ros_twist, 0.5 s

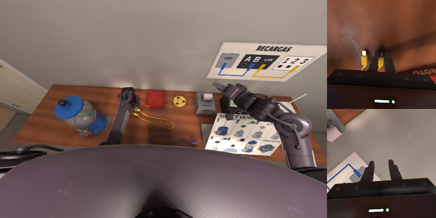R 486 -241 353, 82 42 -39, -9 77 63, 34. L 514 241 15, 0 -1 -100, 95 -30 0, 13. Base. Camera 119 3 767, 48 3 -88, 6 -100 0

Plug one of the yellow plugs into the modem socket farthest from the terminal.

right_twist: {linear: {x: -0.006, y: -0.023, z: 0.000}, angular: {x: 0.61, y: 0.32, z: -0.29}}
right_gripper: {position: 0.034}
left_twist: {linear: {x: 0.003, y: 0.000, z: 0.170}, angular: {x: 0.01, y: -0.22, z: 0.00}}
left_gripper: {position: 0.000}
cmd_vel: {linear: {x: 0.000, y: 0.000}, angular: {z: 0.000}}
